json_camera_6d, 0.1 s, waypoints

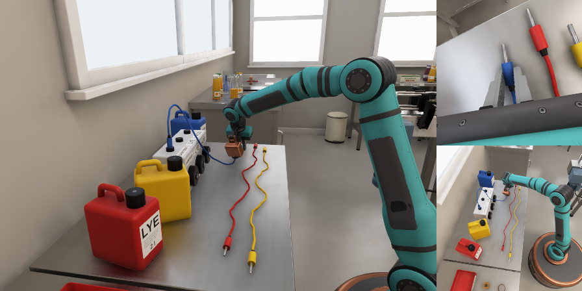R 113 8 1401, 18 70 69, 93 11 -36, 16. Camera 497, -2 -94 -34
{"arm": {"position": [0.113, 0.008, 1.401], "rotation": [0.327, -0.702, 0.632, 0.928, 0.112, -0.356], "gripper": 0.016}}

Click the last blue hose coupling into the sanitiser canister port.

{"arm": {"position": [0.112, -0.002, 1.395], "rotation": [0.328, -0.703, 0.631, 0.928, 0.113, -0.356], "gripper": 0.000}}
